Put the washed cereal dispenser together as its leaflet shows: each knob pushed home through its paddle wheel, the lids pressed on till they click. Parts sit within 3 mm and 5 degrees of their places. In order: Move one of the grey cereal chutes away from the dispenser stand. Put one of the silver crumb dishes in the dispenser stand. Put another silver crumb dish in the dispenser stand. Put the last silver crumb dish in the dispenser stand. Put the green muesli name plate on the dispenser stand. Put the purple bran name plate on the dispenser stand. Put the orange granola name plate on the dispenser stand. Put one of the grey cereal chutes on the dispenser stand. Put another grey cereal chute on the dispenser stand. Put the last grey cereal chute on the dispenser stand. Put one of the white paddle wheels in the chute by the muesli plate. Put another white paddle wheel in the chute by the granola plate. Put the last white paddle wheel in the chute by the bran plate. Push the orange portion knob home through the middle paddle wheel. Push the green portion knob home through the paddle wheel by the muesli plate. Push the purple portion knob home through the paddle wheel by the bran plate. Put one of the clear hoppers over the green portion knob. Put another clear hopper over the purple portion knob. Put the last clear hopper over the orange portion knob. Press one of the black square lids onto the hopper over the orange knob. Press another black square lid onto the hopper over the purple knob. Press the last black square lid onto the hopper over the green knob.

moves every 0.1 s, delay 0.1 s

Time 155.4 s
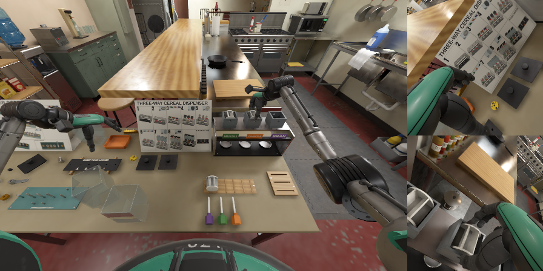C546 R563600389501600499500501600060t516509624i524584625m507584626r490541561l478540554e582571285 L402597340500600500458500409096t515512623i521394624m504394625r487393622l472396602e387576241 E500545

Rt499501500r500500502l500500502
Rr500500502
hold
Rr500499501l500500502
R499491497
R497475493
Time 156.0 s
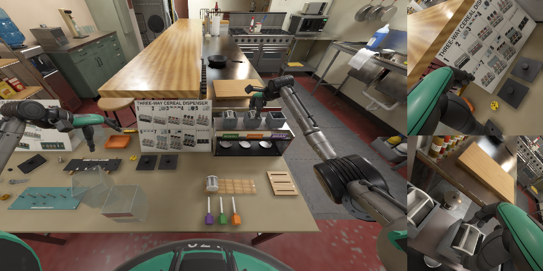C546 R563600389501600499500501600060t515509624i524584625m507584626r490540566l478540559e582571285 L402597340500600500458500409096t515512623i521394624m504394625r487393622l472396602e387576241 E500545

R492471481500500499500t500498500i500502500m500502500l501499500
R485482463
R480496450499500499500
R478501446499500499500e516519472
R475506447499500499500e513517473
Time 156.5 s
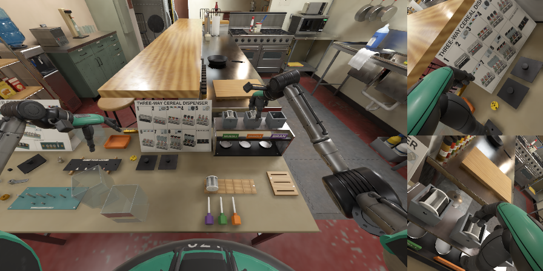C546 R557591374503600500500500600063t515508624i524586625m507586626r490540566l479539559e586575279 L402597340500600500458500409096t515512623i521394624m504394625r487393622l472396602e387576241 E500545

R472513449
R470520453499500499500
R468526458
R466531462498500499500
R466534465
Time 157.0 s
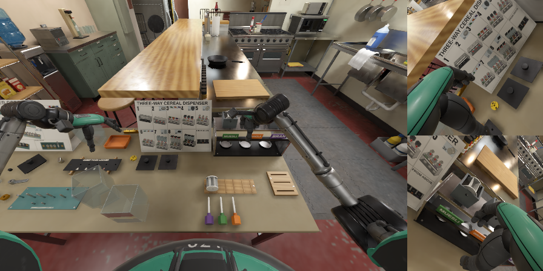C546 R542600350504600500500500600063t515508624i524586625m507586626r490540566l479539559e590584265 L402597340500600500458500409096t515512623i521394624m504394625r487393622l472396602e387576241 E500545

R466535467499500499500
R466535468
R466535468500500499500
R466536468500500499500
R466536468
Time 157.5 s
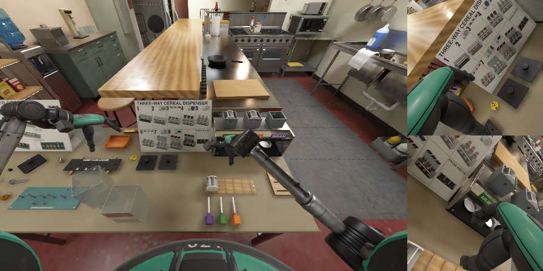C546 R525618333506600500501500600063t515508624i524586625m507586626r490540566l479539559e585593256 L402597340500600500458500409096t515512623i521394624m504394625r487393622l472396602e387576241 E500545

R467535468500500499500
R472535473e488509488
R480535481500499499500e492506491
R490527490
R496513496
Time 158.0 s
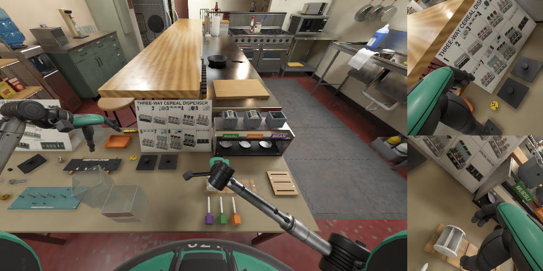C546 R511635320508600500500500600063t515508624i524586625m507586626r490540566l479539559e579598248 L402596340500600500458500409096t515512623i521394624m504394625r487393622l472396602e387576241 E500545

hold
hold
hold
R496505502499501500500
R492512503
R493519502
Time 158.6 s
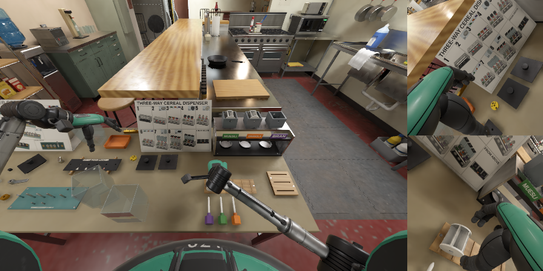C546 R510639320508600499501501600063t515508624i524586625m507586626r490540566l479539559e577599247 L402596340500600500458500409096t515512623i521394624m504394625r487393622l472396602e387576241 E500545

R497522501
R500515500
hold
R501500500
Rt500503500i500497500m500497500
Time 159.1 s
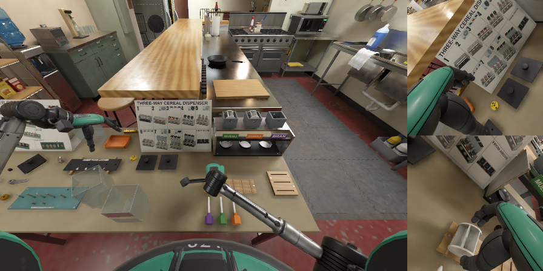C546 R508645320508600499501501600063t515508624i524586625m507586626r490540566l479539559e575599247 L402596340500600500458500409096t515512623i521394624m504394625r487393622l472396602e387576241 E500545

Rt500508500i500491500m500491500
Rt500512500i500488500m500488500
Rt500511500i500489500m500488500
Rt500499500i499500500m500499500
Rt501505500i499499500m499499499
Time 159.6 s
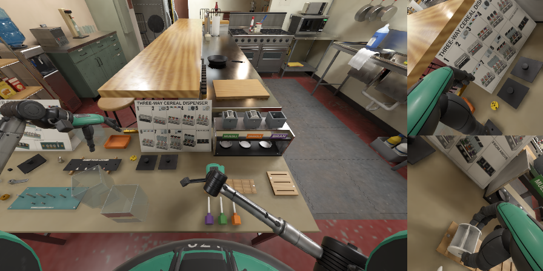C546 R508646320508600499501501600048t514513625i524576626m507576626r490540566l479539559e575599247 L402596340500600500458500409096t515512623i521394624m504394625r487393622l472396602e387576241 E500545

Rt501511498i499497499m499498498r500500497l500501498
Rt501513498i500495499m500495498l501500497
Rr500500497l501500497
Ri499492499m500493499r500500497l501500498
Rr500500497l500500498
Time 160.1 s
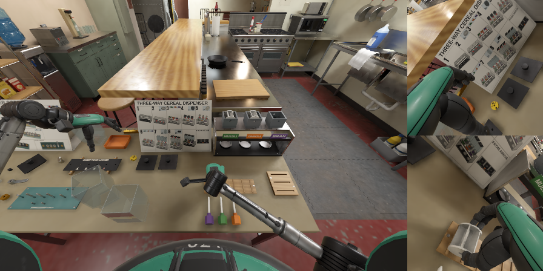C546 R509646320508600499501501600048t515515624i524578625m507578625r490540562l479539556e575599247 L402596340500600500458500409096t515512623i521394624m504394625r487393622l472396602e387576241 E500545

Rt500512499i499493499r500500497l500500498
hold
R500498500r500501497l500501498
R500487500
R501475501
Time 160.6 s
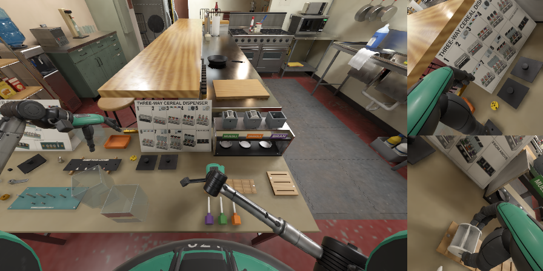C546 R508645320508600499501501600048t514514624i523577625m506577625r490540558l479540553e575599247 L402596340500600500458500409096t515512623i521394624m504394625r487393622l472396602e387576241 E500545

R509467507r500501499l500501499
R517465513500500501500
R527465521e517489513
R534467526r499501499l500501499
R538467530
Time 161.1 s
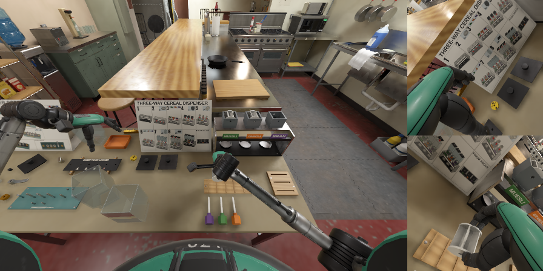C546 R517629327507600499501501600048t514514624i523577625m506577625r490541557l478541552e579597250 L402597340500600500458500409096t515512623i521394624m504394625r487393622l472396602e387577241 E500545

R538468529499500501500
R537468529r500502499
R537468529500500501500
R537468529
R538467529501500501500
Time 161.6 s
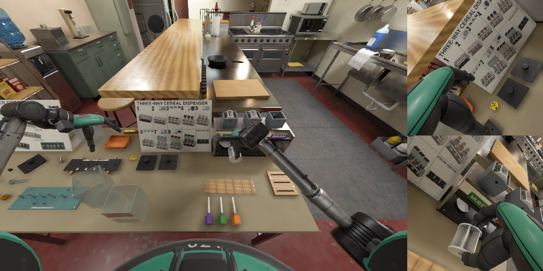C546 R536613342505600498501502600048t514514624i523577625m506577625r490543555l478542551e588590257 L402597340500600500458500409096t515512623i521394624m504394625r487393622l472396602e387576241 E500545

R538467529
R537467529500500501500
R537468529500500501500
R538468530
R538469530501500501500
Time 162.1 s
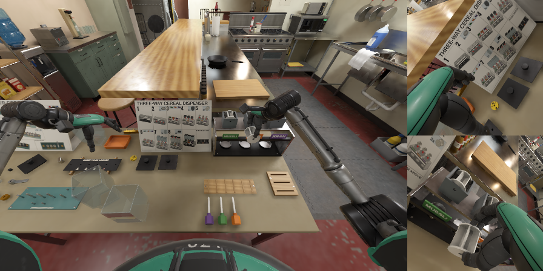C546 R555596357504600499500501600048t514514624i523577625m506577625r490543555l478542551e593582265 L402597340500600500458500409096t515512623i521394624m504394625r487393622l472396602e387576241 E500545

R538469530
R539473530
R541477531501500501500
R543484533
R544489534501500501500
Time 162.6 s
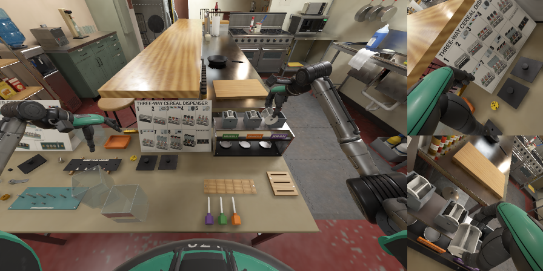C546 R575583372502600499500501600048t514514624i523577625m506577625r490543555l478542551e596572275 L402597340500600500458500409096t515512623i521394624m504394625r487393622l472396602e387576241 E500545

R543495534
R540501532
R529511525501501500500
R516519516
R505516508
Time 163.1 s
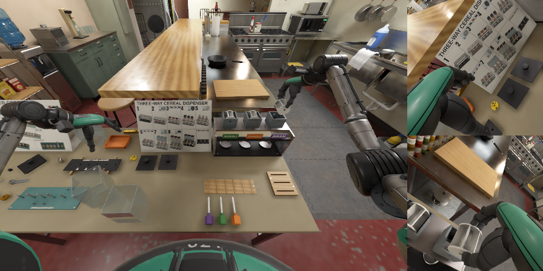C546 R593584388500600499500501600048t514514624i523577625m506577625r490543555l478542551e593562284 L402597340500600500458500409096t515512623i521394624m504394625r487393622l472396602e387576241 E500545

hold
hold
R500500499500500500500
hold
hold
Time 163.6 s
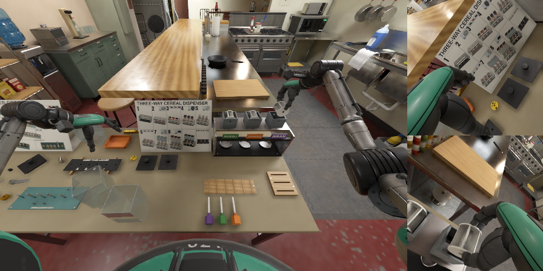C546 R594587389500600499500501600048t514514624i523577625m506577625r490543555l478542551e592562285 L402597340500600500458500409096t515512623i521394624m504394625r487393622l472396602e387576241 E500545

R499503501499500501500
R499507502499500502500
R499511501
R499513500
R499517500
